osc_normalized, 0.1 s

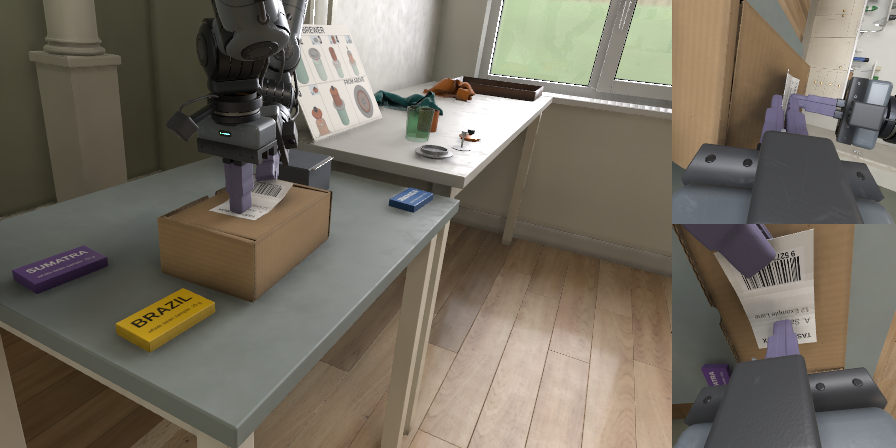R 25 -27 97, -1 10 -100, 99 10 0, 0. L 6 57 110, 51 -75 -43, 5 -47 88, 7. Base. Camera 453 -542 357, -43 81 -39, 87 50 8

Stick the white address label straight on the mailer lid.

[0.000, 0.000, 0.000, 0.000, 0.000, 0.000, 1.00, -0.001, 0.056, 0.008, 0.000, 0.000, 0.000, 0.67, 0.000, 0.000, 0.000]
